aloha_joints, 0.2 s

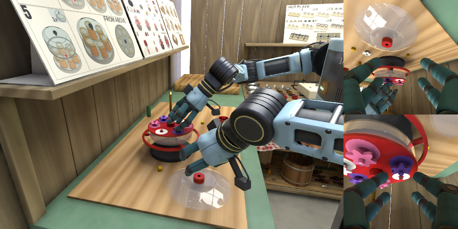R joints 73 11 -75 92 -144 83 154, 575 59 154, 65 14 -74, -21 98 0, 38, tips 19 -27 131, 19 27 131, -19 26 131, -19 -26 131. L joints 121 91 -126 122 -76 47 65, 466 262 146, 43 -51 -74, 77 64 0, 60, tips 19 38 131, 19 -38 131, -19 -38 131, -19 38 131. Torso joints 648. Base. Camera 426 691 427, 23 -90 -36, -97 -24 -1
[2.114, 1.581, -2.196, 2.135, -1.330, 0.816, 1.130, 0.54, 0.019, 0.038, 0.131, 0.019, -0.038, 0.131, -0.019, -0.038, 0.131, -0.019, 0.038, 0.131, 1.282, 0.185, -1.313, 1.599, -2.515, 1.443, 2.682, 0.34, 0.019, -0.027, 0.131, 0.019, 0.027, 0.131, -0.019, 0.026, 0.131, -0.019, -0.026, 0.131, 0.648, 0.000, 0.000, 0.000]

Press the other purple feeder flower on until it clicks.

[2.114, 1.581, -2.196, 2.135, -1.330, 0.816, 1.130, 0.54, 0.019, 0.038, 0.131, 0.019, -0.038, 0.131, -0.019, -0.038, 0.131, -0.019, 0.038, 0.131, 1.286, 0.183, -1.310, 1.599, -2.511, 1.447, 2.680, 0.33, 0.019, -0.027, 0.131, 0.019, 0.026, 0.131, -0.019, 0.027, 0.131, -0.019, -0.027, 0.131, 0.648, 0.000, 0.000, 0.000]
